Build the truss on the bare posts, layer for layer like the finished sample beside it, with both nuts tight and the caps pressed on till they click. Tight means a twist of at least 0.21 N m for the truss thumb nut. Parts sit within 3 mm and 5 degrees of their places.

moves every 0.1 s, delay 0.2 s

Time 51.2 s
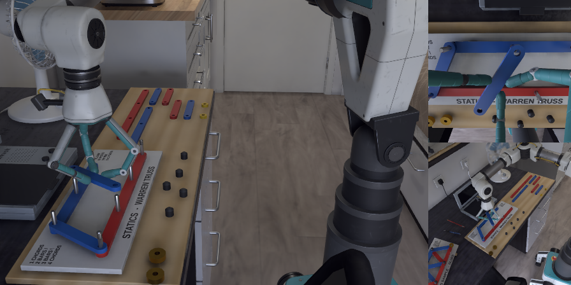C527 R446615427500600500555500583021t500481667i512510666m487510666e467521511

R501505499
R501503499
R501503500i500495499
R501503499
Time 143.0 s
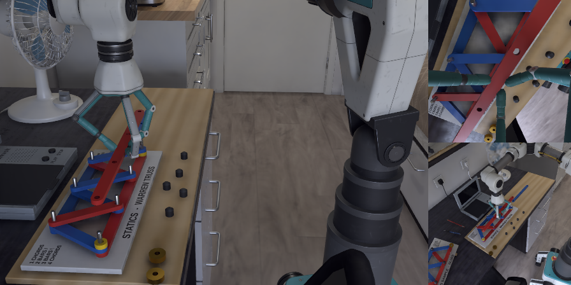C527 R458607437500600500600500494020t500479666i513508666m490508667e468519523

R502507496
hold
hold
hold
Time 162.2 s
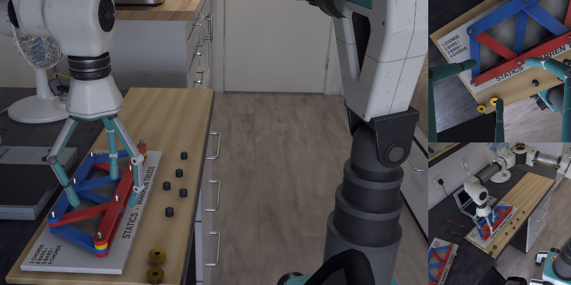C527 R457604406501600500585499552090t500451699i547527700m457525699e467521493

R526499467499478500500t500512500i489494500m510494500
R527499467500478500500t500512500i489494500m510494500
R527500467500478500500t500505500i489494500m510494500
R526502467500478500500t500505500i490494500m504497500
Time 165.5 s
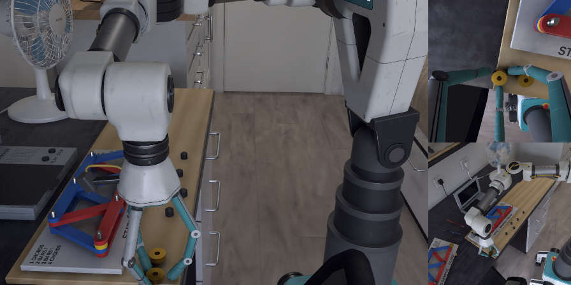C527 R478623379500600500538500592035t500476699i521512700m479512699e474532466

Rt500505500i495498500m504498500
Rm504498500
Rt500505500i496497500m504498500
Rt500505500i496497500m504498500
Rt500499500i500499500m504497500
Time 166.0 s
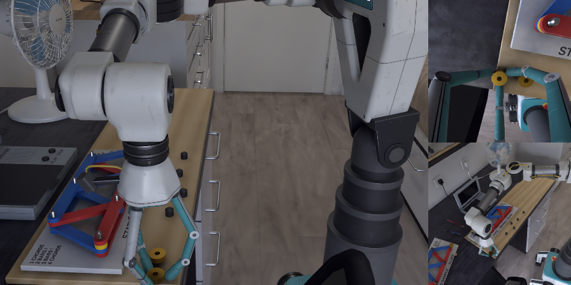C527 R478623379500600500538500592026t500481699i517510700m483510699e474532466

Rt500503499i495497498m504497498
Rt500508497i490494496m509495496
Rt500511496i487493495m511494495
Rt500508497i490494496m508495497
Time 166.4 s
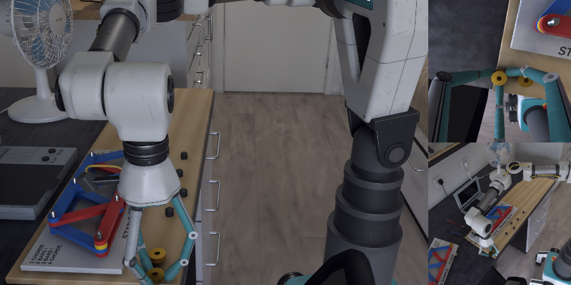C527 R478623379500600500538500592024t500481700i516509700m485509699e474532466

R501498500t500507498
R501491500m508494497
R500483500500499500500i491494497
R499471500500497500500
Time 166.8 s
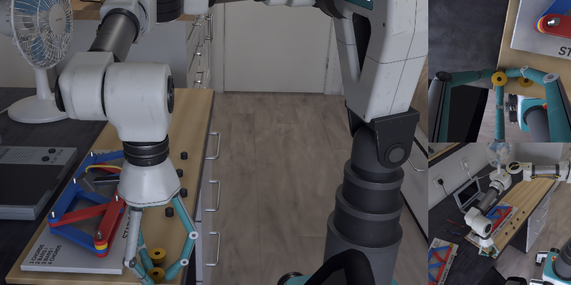C527 R478623379500600500538500592022t500482699i515509699m485509699e474532466

R497463501500493500500
R491455505500488500500
R482453509500484500500
R470459515500482500500
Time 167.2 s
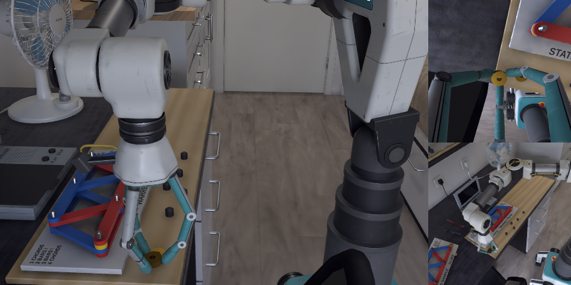C527 R477614379500600500534500594022t500482699i515509699m485509699e474528467

R460470520501482500500
R456483522501483500500
R457493521501484500500t500509497i489492496m510493496
R463501518500487500500
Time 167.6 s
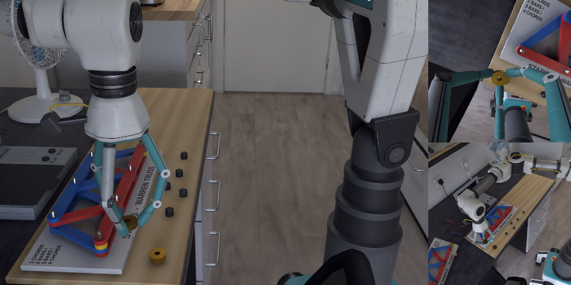C527 R467601384500600500514500599022t500482699i515509699m485509699e472522472

R469505515500490500500
R479510510500493501500t500509498
R488512506500492501500
R496511502500476501500
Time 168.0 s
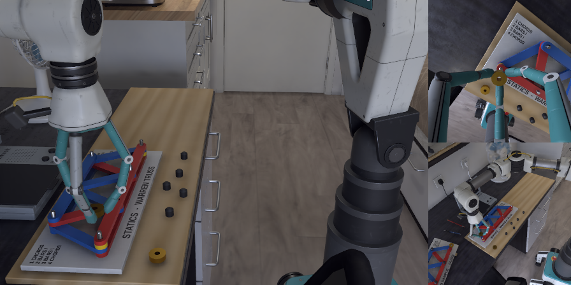C527 R454601390500600500499500600022t500482699i515509699m485509699e470523478

R499506500500455501500
R501503499500439500500
R501501499500432500500t500510497i488492496m511493496
R501501499500430500500t500511497i487491495m512492496
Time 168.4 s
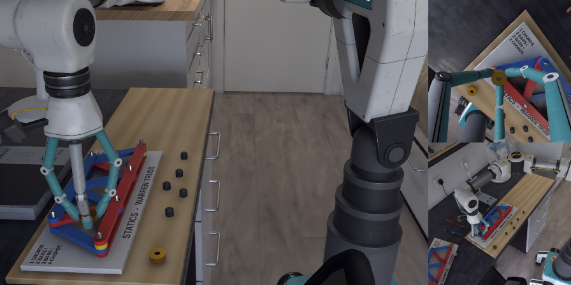C527 R452605391500600500467500594022t500482699i515509699m485509699e470525479

R501501499500430500500
R501501499500430500500
R501501499500430500500
R501501500500430501500
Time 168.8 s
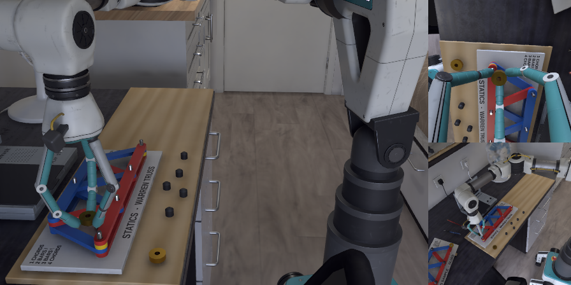C527 R452606391500600500409500541022t500482699i515509699m485509699e470527479

R502501500500430501500
R502501500500429501500
R502501499501433500500
R501501499501452500500
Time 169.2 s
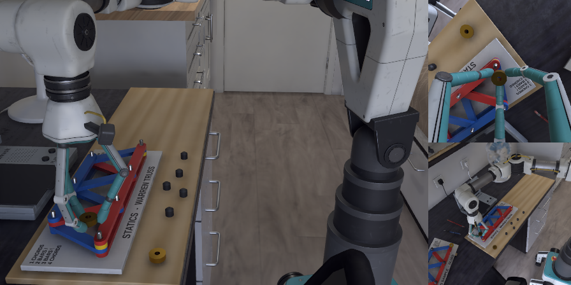C527 R452606391500600500408500462022t500482699i515509699m485509699e470528479

hold
R501499499500491500500
hold
hold
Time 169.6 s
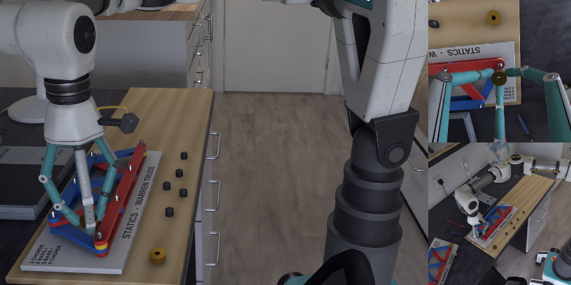C527 R452607391500600500439500421022t500482699i515509699m485509699e470529478

hold
R505500499
R508501499m511491495
R511501498
R511502498e501499499
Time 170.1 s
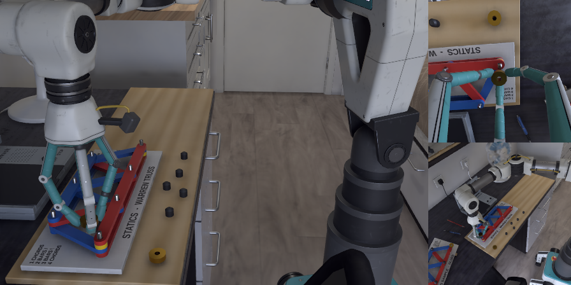C527 R452607391500600500439500420022t500482699i515509699m485509699e470529479

R509503498
R505504498t500508498i492494497m507494498
R503506499
R501506499
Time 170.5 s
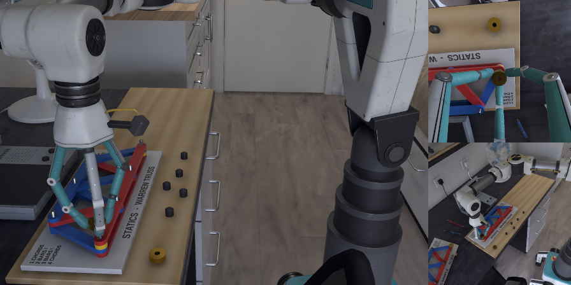C527 R455608391500600500439500421022t500482699i515508699m485508699e470528479

R501506500m508494497
R501505500
hold
Rt500509497i490493496m510493496
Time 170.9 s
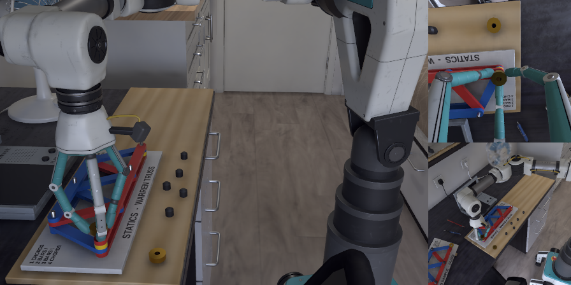C527 R455610391500600500439500420022t500482699i515509699m485508699e470529478

R501500500i490492496
hold
Ri489492496m510492496
Rt500510497i488491496m511491496
R501500500500512500500i487491495m512491495
R501499500500533500500
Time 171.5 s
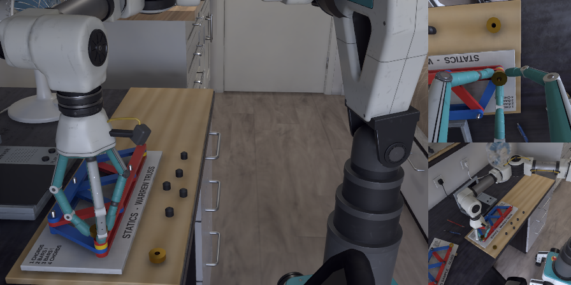C527 R455611391500600500439500421022t500483699i515509699m485509699e470530478

R501499500500553500500
R501499500500565500500t500511497m510490496
R501499500500569500500
R501499500500569500500t500509497i488493496m508491497
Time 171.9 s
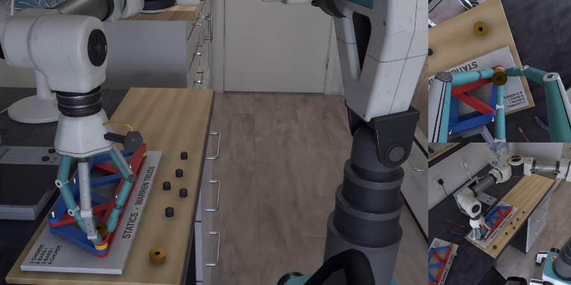C527 R455611391500600500413500450022t500483699i515508699m486509699e470530478

R501499500500569500500t500507498i491494497m506492498
R501499500500570500500
R501499500500570500500t500508498
R501499500500570500500
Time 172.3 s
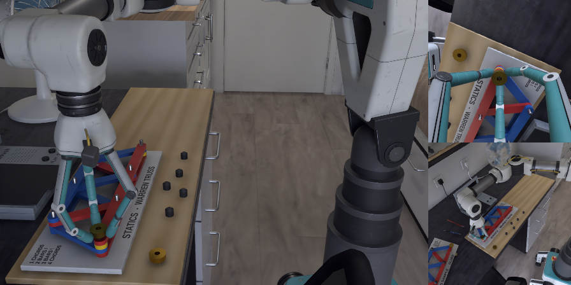C527 R455611391500600500404500528022t500482699i516508699m486509699e470530479

R501499499500570500500
R501499499500570500500e500496498
R501499499500569500500
R501499500500569500500
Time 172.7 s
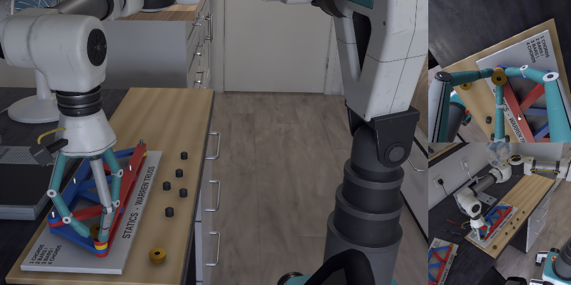C527 R455611391500600500454500589022t500482699i516508699m485509699e470529479

R502499500500569500500
R501499500500570500500
R501499499501570500500
R501499499501570500500
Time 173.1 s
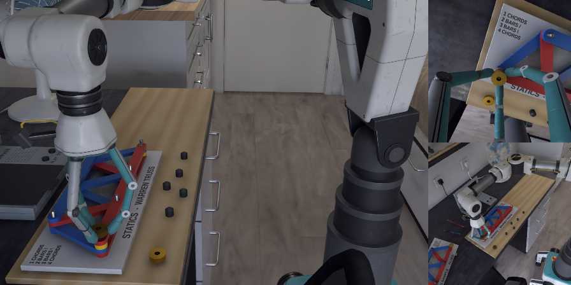C527 R455611391500600500532500595022t500482699i515508699m485508699e470528479

R501499499500570500500
R501499500500570500500
R501499500500570500500
R501499499500570500500t500509497i490494497m509491496
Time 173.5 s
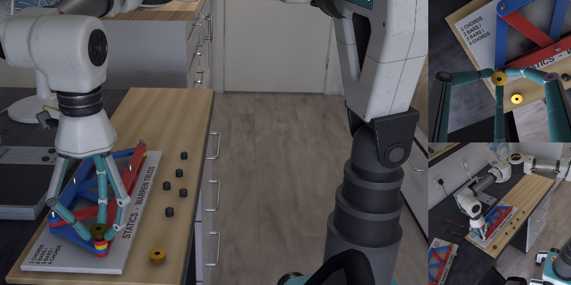C527 R455611391500600500591500541022t500482699i515508699m485509699e470527478

R501499499500570500500t500510497i489493496m510490495
R501499500500569500500t500511497i487492496m512489495
R501499500500569500500
R501499500501570500500e502493497
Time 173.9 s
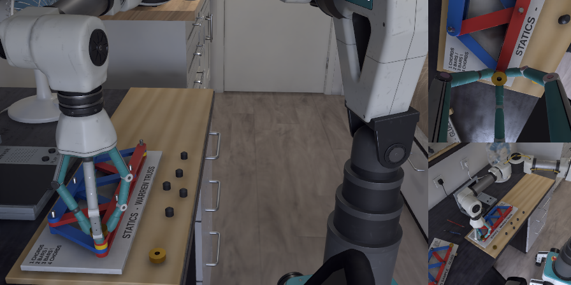C527 R455611391500600500593500462022t500482699i515509699m485508699e470526478

R501499500500570500500
R501498500500570500500
R501498500500558500500
R501498500500536499500
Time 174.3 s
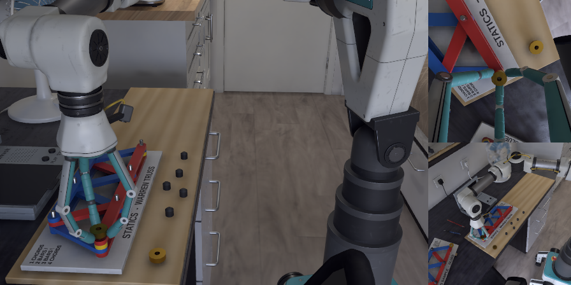C527 R455611391500600500537500407022t500483699i514509700m485508699e470524478

hold
hold
hold
hold
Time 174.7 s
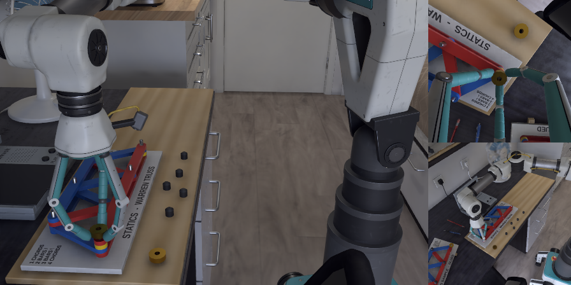C527 R455611391500600500496500400022t500483699i515509700m485508699e470523478

R501499500500499501500t500505499i494495498m506495498
R501499500500493501500t500501500i500500501m501500500
R501499500500474501500t500499500i501501500m499500500
R501499500501453500500t500498500i501501500m498501500
R501499500501438500500i502500499
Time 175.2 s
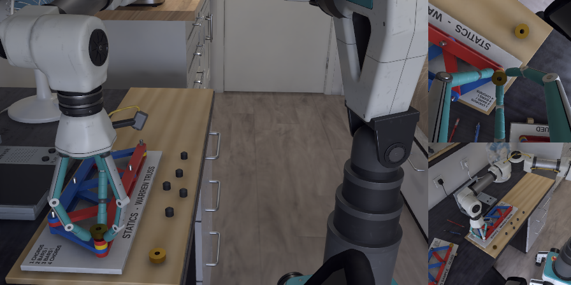C527 R455611391500600500500500400024t500482699i516510701m484509700e470523478

R502499500500431500500t500497500i502500500m498502500
R502499499500429500500t500498500i502501500
R501499500500428500500m499501500
R501499499500428501500i502501500
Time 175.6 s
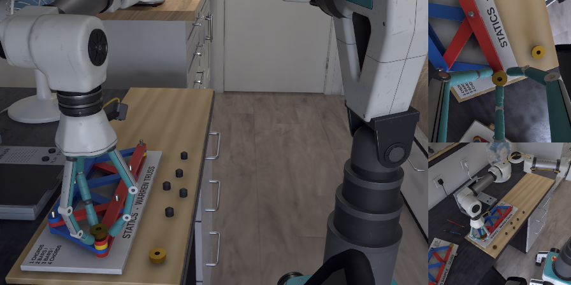C527 R455611391500600500564500424029t500479699i518511700m482511700e470524478

R501499499500428500500t500499500m499500500
R501499500500429500500
R501499500500429500500
R501499499500429501500
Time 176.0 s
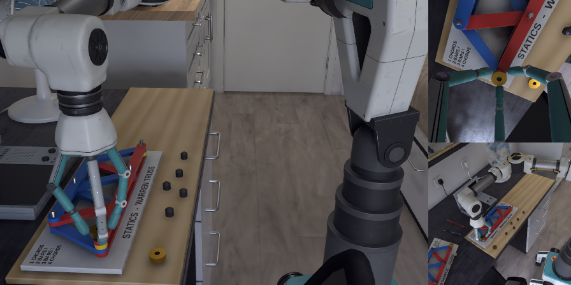C527 R455611391500600500600500497032t500478699i520512700m481511700e470526478

R501499499500428501500i500500499
R501499499500428501500
R501499499500428500500
R501499499500429500500
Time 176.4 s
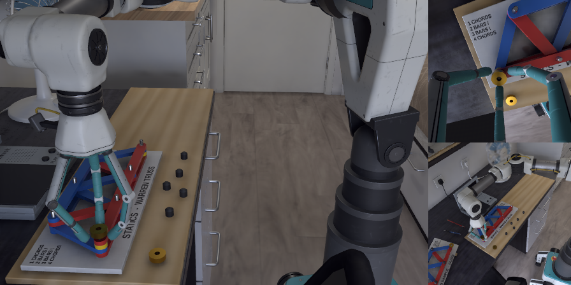C527 R455611391500600500570500572033t500477699i520512700m480511700e470527478

R501499499500429500500
R501499499500429500500
R501499499500428500500
R501499500500428500500
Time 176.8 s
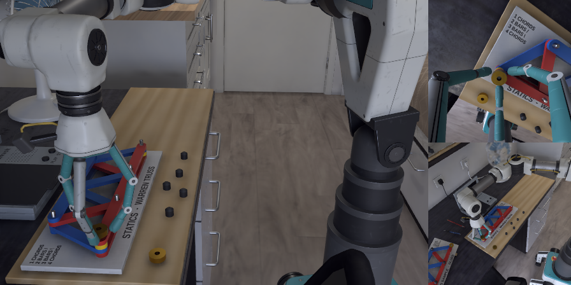C527 R455611391500600500494500600033t500477699i520512699m480511700e470528478

R501499500500428501500
R501499500500429501500
R501499499500429500500
R501499499500428500500
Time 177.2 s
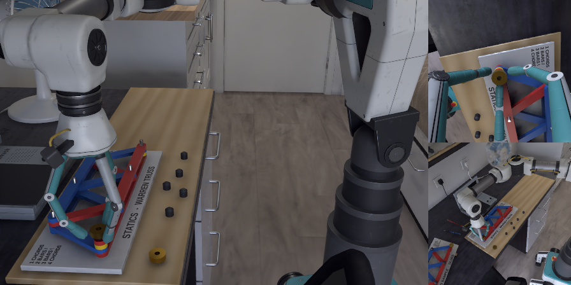C527 R455611391500600500422500562033t500477699i520512699m480511700e470529478

R501499499500428500500
R502499499500428500500
R502499499500429500500
R502500499500429500500
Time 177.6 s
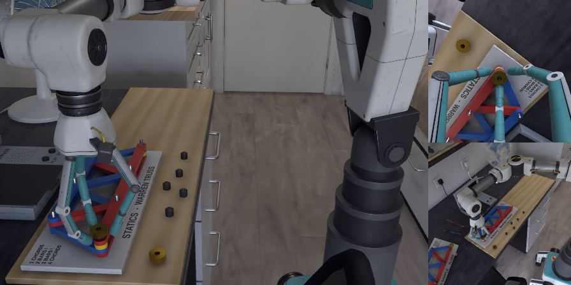C527 R455611391500600500401500484033t500477699i520512699m480511700e470530479

R501500499500432500500
R501499500500451501500
hold
hold
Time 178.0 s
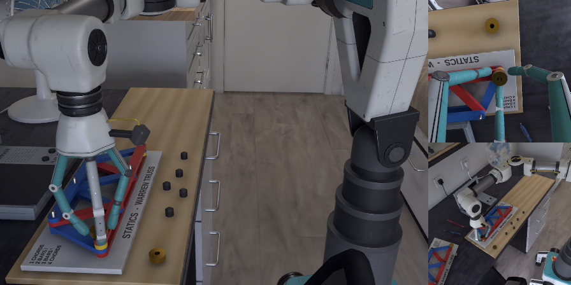C527 R455611391500600500443500418033t500477699i520512699m480511700e470531479

R501499499500498500500
hold
hold
hold
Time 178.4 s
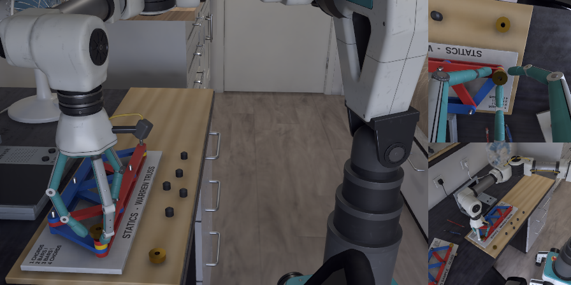C527 R455611391500600500455500411033t500477699i520512699m480511700e470531479

R502499500500502500500t500505500i496498500m505497500
R501499500500504500500
R501499500500508500500t500505500i497498500m505497499
R501499499500514500500t500501500i497497500m501500499e500497498
R501499499501532500500i496497500
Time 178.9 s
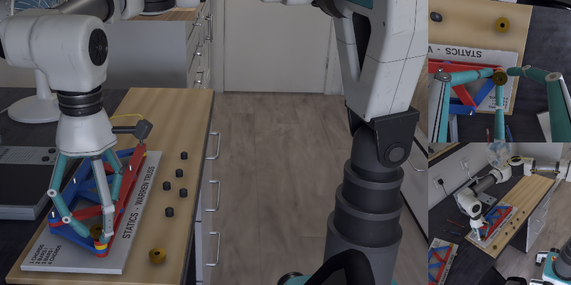C527 R455611391500600500454500411026t500481700i517510699m483509700e470531479

R501499499501550500500t500505499i496498499m506496499
R501499500500563500500t500509497i491497497m511492497
R501499500500568500500i490499496m511491496
R501499500500570500500i490499497
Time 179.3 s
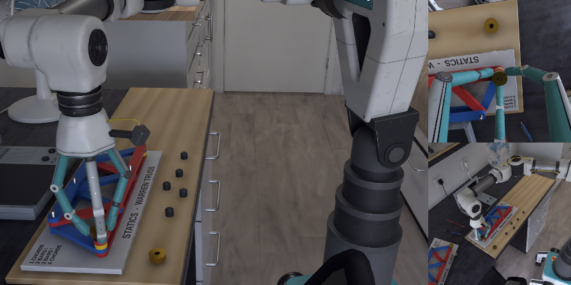C527 R455611391500600500429500430024t500482700i516507700m484510700e470530478

R501499500500571500500i489499497
R501499500500571500500
R501499500500570500500i489499497
R501499500500570500500
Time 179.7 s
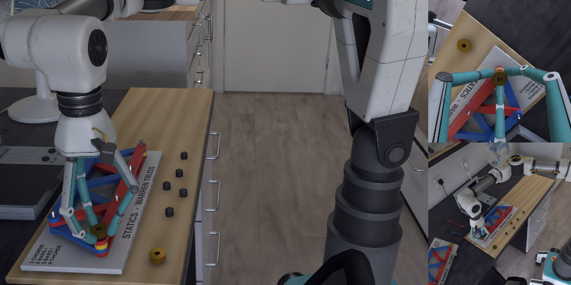C527 R455611391500600500400500502022t500483699i516508699m485509700e470530478

R501499500500570500500t500509497i486499496m511490495
R501499500500571500500t500510497i485498496m513489495
R501499500500571500500i484498495m513488494
R501499500500571500500
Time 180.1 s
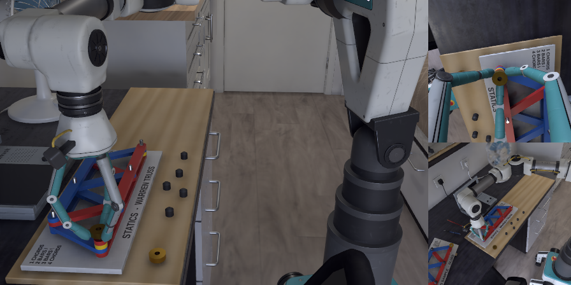C527 R455611391500600500433500575022t500483699i516508699m485509700e470529479

R502499500500570500500m514490495
R502499500500570500500i486498496
R502499500500570500500e501496498
R502499500500571500500
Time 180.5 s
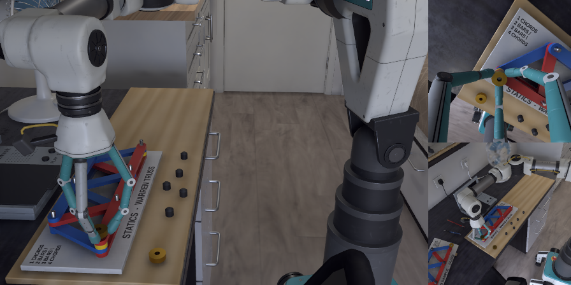C527 R455611391500600500509500600021t500483699i514508699m484508700e470529479

R502499499500571500500
R502499499500571500500t500509498i488499497m513491495
R502499499500570500500t500510497i487498496m515490494
R502499499500570500500i486498496
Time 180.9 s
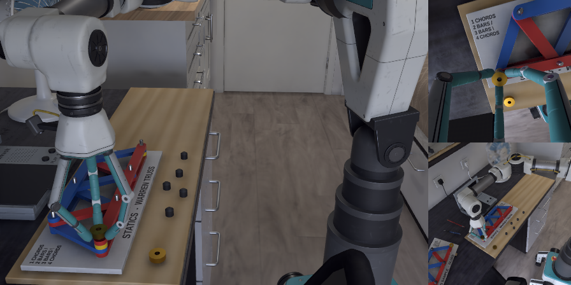C527 R455611391500600500579500561021t500483699i514508699m484508700e470527479

R502499499500570500500t500506498i491500497m511493496
R502499499500571499500
R501499499500571500500t500507498i489499497m513492495
R501499499500571500500t500509497i488498496m515490494
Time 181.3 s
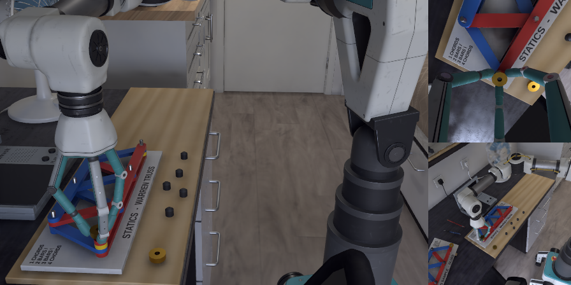C527 R455611391500600500599500484022t500483699i514509699m484508700e470526478

R501499499500570500500t500508498i489499497m514491495
R501499499500570500500t500506498i491500497m511492496e501495498
R501499499500567500500t500507498i489499497m512492495
R501499499500548500500t500506499i490500498m511492496
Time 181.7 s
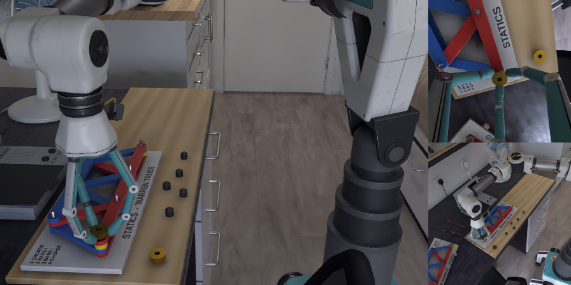C527 R455611391500600500555500417022t500483699i515509699m484509700e470525478

R500499499500526500500m512491496
Rt500507498i490499497m513491495
Rt500506498i491500497
Rt500507498i489499497m514491495
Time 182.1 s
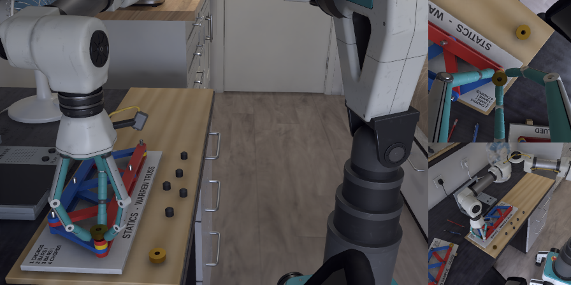C527 R455611391500600500498500400022t500483699i515509699m484508700e470523478

Rt500509497i487498496m515490494
R501499499500499500500t500504498i493499498m508495497
R501499499500497500500t500499500i500500501m500499500
R501499499500484500500i501501500m499500500
R501499500500463500500t500499500i501501500m499501500
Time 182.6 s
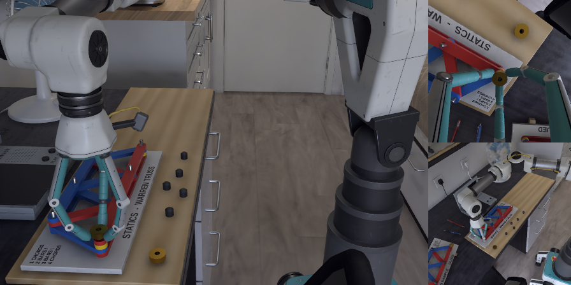C527 R455611391500600500496500400022t500483699i515509699m484509700e470523477

R501499500500444500500t500498500i502502500m498502500
R501499499500433500500t500498500i503502500m498502500
R501499499500430501500t500497500i502501500
R501499500500429501500m499501500
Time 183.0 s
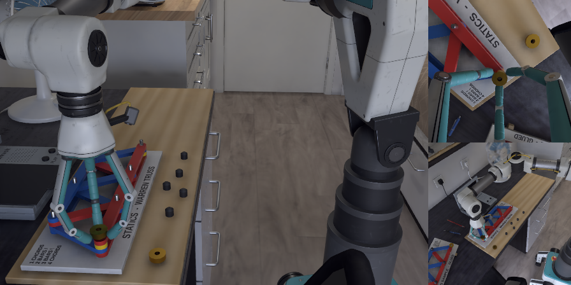C527 R455611391500600500539500408028t500480699i517510699m482510700e470524478

R501499500500428500500
R501499500500428500500i501500500
R501499499500428500500
R501499499500429501500
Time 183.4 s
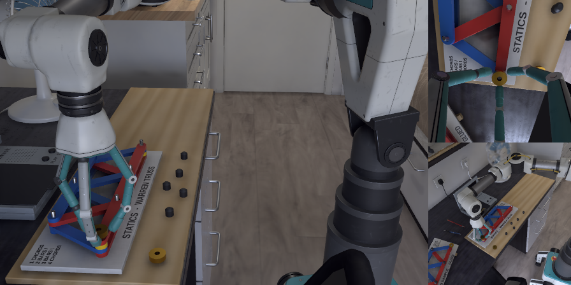C527 R455611391500600500594500466032t500478699i519511699m481511700e470526478

R501499499500429501500
R502499499500428501500
R501499500500428500500
R501499500500428500500
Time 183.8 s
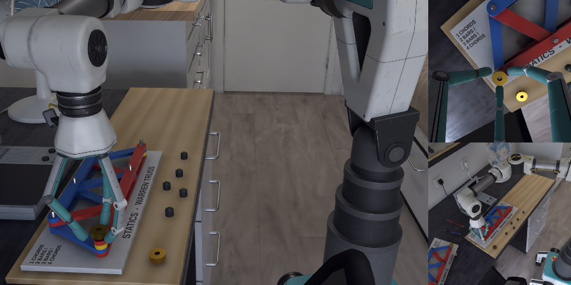C527 R455611391500600500588500547032t500478699i520511699m480511700e470527478

R501499500500429500500
R501499499500429501500
R501499499500428501500
R501499499500428501500
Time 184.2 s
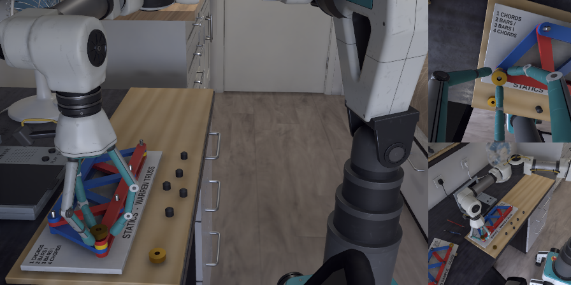C527 R455611391500600500525500597032t500478699i520511699m480511700e470529478

R501500500500428500500
R501499500500429500500
R501499500500429500500
R501499499500428500500
